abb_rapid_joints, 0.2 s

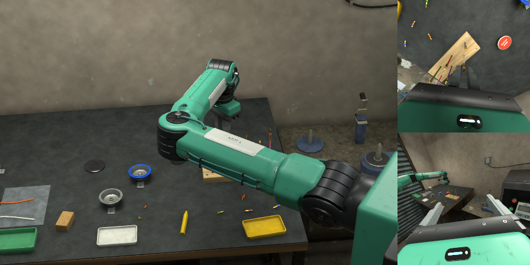R joints 29 22 -1 134 -92 73 -16, 467 -105 393, 29 96 -7, 96 -28 4, 110. L joints 19 89 -24 77 -89 84 150, 451 751 145, 1 0 -100, 29 96 0, 17. Torso joints 653. Camera -932 -113 1280, 68 47 -57, 54 -84 -4
T_ROB_R: MoveAbsJ [28.9,22.3,-0.9,133.9,-92.0,73.1,-16.3], vmax, fine, tool0;
T_ROB_R: g_MoveTo 110.0;
T_ROB_L: MoveAbsJ [18.9,89.4,-23.9,77.3,-89.3,84.5,150.3], vmax, fine, tool0;
T_ROB_L: g_MoveTo 16.6;
Set_torso [653.3];

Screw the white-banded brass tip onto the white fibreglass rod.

T_ROB_L: MoveAbsJ [18.8,89.6,-24.0,77.3,-89.3,84.3,162.7], vmax, fine, tool0;
T_ROB_L: g_MoveTo 1.5;
